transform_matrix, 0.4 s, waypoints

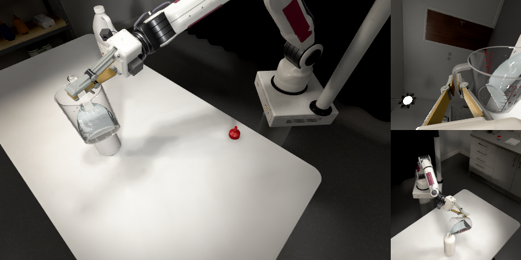R 750 410 371, 65 75 -11, 25 -34 -91, 7. Camera 500 797 691, -2 -63 -78, -100 5 -1
matrix: 0.720 0.246 0.649 0.750 -0.562 -0.341 0.754 0.410 0.407 -0.907 -0.107 0.371; gripper: 0.007

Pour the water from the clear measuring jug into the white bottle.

matrix: 0.725 0.236 0.647 0.751 -0.572 -0.317 0.756 0.407 0.384 -0.919 -0.095 0.375; gripper: 0.000
